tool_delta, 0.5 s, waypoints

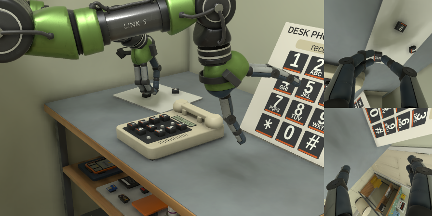R 190 327 848, 71 68 17, 66 -73 15, 126, tips 0 -75 146, 12 74 147, -12 74 147. L -37 434 1318, 21 97 10, 47 -19 86, 14, tips 0 15 145, 12 -16 147, -12 -16 147. Base. Camera 1339, -1 35 93, 100 3 0

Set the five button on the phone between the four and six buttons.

R500500500t500500500i500500500m500500500 L394364462500482539486t500492497i500507498m500507498 B500500500
